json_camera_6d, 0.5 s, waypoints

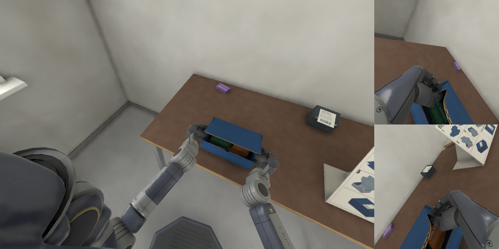R 308 109 649, -4 -53 85, 97 18 16, 2, tips 15 38 124, 23 53 125, 5 57 125, -13 56 121, -25 51 109. L 93 21 718, 81 -17 56, 57 47 -68, 4, tips 14 -36 124, 21 -53 125, 5 -56 125, -12 -55 121, -26 -51 108. Base. Camera 1481, 0 -62 -78
{"right": {"position": [0.308, 0.109, 0.649], "rotation": [0.238, -0.829, -0.507, 0.970, 0.180, 0.161], "gripper": 0.002, "thumb": [0.015, 0.038, 0.124], "index": [0.023, 0.053, 0.125], "middle": [0.005, 0.057, 0.125], "ring": [-0.013, 0.056, 0.121], "little": [-0.025, 0.051, 0.109]}, "left": {"position": [0.093, 0.021, 0.718], "rotation": [0.145, -0.867, -0.477, 0.568, 0.468, -0.677], "gripper": 0.004, "thumb": [0.014, -0.036, 0.124], "index": [0.021, -0.053, 0.125], "middle": [0.005, -0.056, 0.125], "ring": [-0.012, -0.055, 0.121], "little": [-0.026, -0.051, 0.108]}, "base": [0.000, 0.000, 0.000]}

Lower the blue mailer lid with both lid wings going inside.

{"right": {"position": [0.308, 0.111, 0.650], "rotation": [0.249, -0.834, -0.493, 0.967, 0.182, 0.180], "gripper": 0.000, "thumb": [0.019, 0.064, 0.112], "index": [0.020, 0.040, 0.119], "middle": [0.004, 0.050, 0.122], "ring": [-0.012, 0.053, 0.120], "little": [-0.027, 0.052, 0.109]}, "left": {"position": [0.063, 0.034, 0.695], "rotation": [0.147, -0.875, -0.462, 0.563, 0.458, -0.688], "gripper": 0.031, "thumb": [0.015, -0.022, 0.124], "index": [0.021, -0.069, 0.125], "middle": [0.005, -0.069, 0.126], "ring": [-0.012, -0.069, 0.121], "little": [-0.027, -0.067, 0.109]}, "base": [0.000, 0.000, 0.000]}
